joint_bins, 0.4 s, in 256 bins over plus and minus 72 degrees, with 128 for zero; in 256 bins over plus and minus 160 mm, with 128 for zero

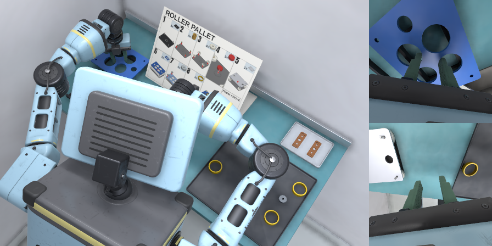R joints 130 13 -82 97 101 -99 72, 450 3 142, 0 -1 -100, 23 -97 1, 36. L joints 125 38 -96 47 95 -90 45, 660 416 45, -1 0 -100, 59 -81 -1, 36. Torso joints 357. Base. Camera -58 -311 1231, 43 26 -87, 49 -87 -2

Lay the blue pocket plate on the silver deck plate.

128 128 128 128 128 128 128 83 138 150 126 168 130 124 146 0 127 128 128 128
